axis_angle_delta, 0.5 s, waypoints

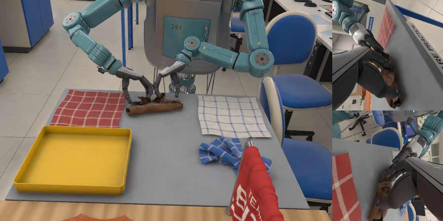R 430 -151 37, 42 35 -83, -50 86 11, 61, tips 15 9 124, 21 85 125, 4 85 125. L 379 -40 37, 54 13 -83, -38 92 -11, 60, tips 15 -9 125, 22 -85 126, 4 -84 125. Base. Camera 1446 62 685, -82 -8 -56, -13 99 5

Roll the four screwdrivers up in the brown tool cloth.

right position: 1.8 -2.1 3.8; rotation: -0.78 0.58 -0.25 21.2; gripper: 6.7; thumb: 0.0 -0.4 0.0; index: 0.0 0.3 0.0; middle: 0.0 0.4 0.1
left position: 0.0 2.6 3.7; rotation: 0.03 0.98 0.20 20.9; gripper: 6.7; thumb: 0.0 0.4 0.0; index: 0.0 -0.3 0.0; middle: 0.0 -0.4 0.0
base: 0.0 0.0 0.0
